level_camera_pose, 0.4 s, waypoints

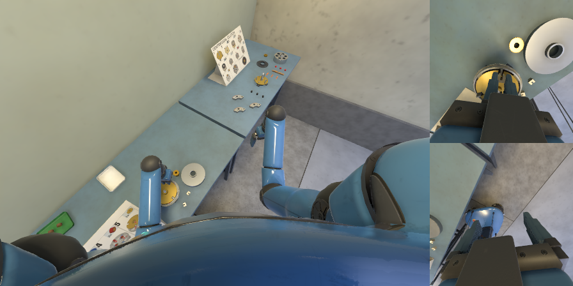R 246 716 424, 0 100 0, 99 0 17, 94. L -250 806 243, 0 100 0, 100 0 -8, 17. Base. Camera 895, 0 86 51, 100 0 0
R561679356500600500599500517094 L437701311500600500600500492017 B500500500

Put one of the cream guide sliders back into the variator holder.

L437702311501600500600499492007 B500500499
